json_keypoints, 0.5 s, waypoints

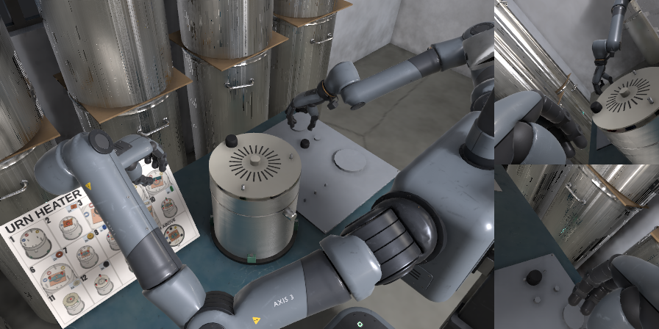R 585 -194 160, -1 0 -100, 91 40 -1, 40, tips 17 18 124, 26 75 125, 6 75 124, -13 40 66. L 523 367 374, 10 -33 -94, -26 90 -35, 20, tips 17 -29 123, 25 -65 125, 6 -65 124, -14 -66 121. Base. Camera -51 625 991, 52 -48 -70, -67 -74 0
{"right": {"points": [586.0, -193.7, 280.1, 557.5, -206.1, 160.4, 612.2, -181.9, 159.8], "thumb": [16.8, 18.4, 123.7], "index": [26.1, 74.9, 124.9], "middle": [5.6, 74.5, 124.2], "ring": [-13.1, 39.8, 66.2]}, "left": {"points": [511.4, 407.1, 486.2, 518.0, 385.2, 366.7, 528.5, 349.4, 380.5], "thumb": [16.8, -28.5, 123.3], "index": [25.1, -64.9, 124.9], "middle": [5.6, -64.5, 124.4], "ring": [-14.2, -65.5, 121.1]}, "base": [0.0, 0.0, 0.000]}

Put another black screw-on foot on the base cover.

{"right": {"points": [614.7, -272.0, 177.7, 587.4, -284.5, 57.7, 642.0, -259.9, 57.7], "thumb": [17.0, 18.9, 124.1], "index": [25.8, 74.3, 125.1], "middle": [5.6, 74.5, 124.4], "ring": [-13.3, 40.2, 65.6]}, "left": {"points": [511.2, 406.8, 485.3, 517.8, 385.1, 365.8, 528.4, 349.0, 379.6], "thumb": [16.6, -27.7, 123.8], "index": [24.7, -64.8, 125.1], "middle": [5.6, -64.7, 124.5], "ring": [-14.6, -65.4, 121.2]}, "base": [0.0, 0.0, -0.001]}
